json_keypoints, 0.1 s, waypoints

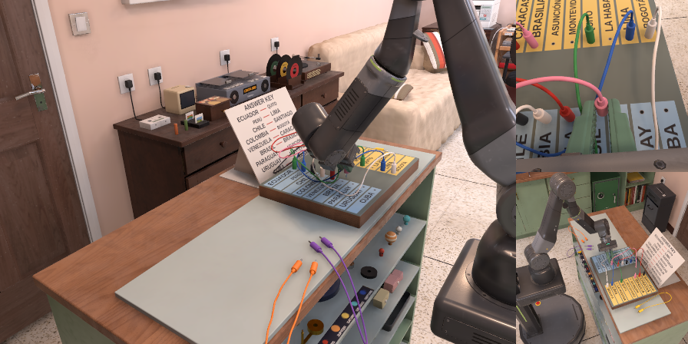R 477 -122 100, -1 -71 -70, -100 1 1, 12. Base. Camera 38 799 562, 56 -71 -43, -80 -60 -4
{"arm": {"points": [478.5, -36.9, 183.8, 493.2, -122.5, 99.4, 461.5, -122.3, 99.7]}, "base": [0.0, 0.0, 0.000]}

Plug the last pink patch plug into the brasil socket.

{"arm": {"points": [488.0, -41.3, 176.6, 498.2, -126.1, 91.8, 477.8, -126.1, 91.8]}}
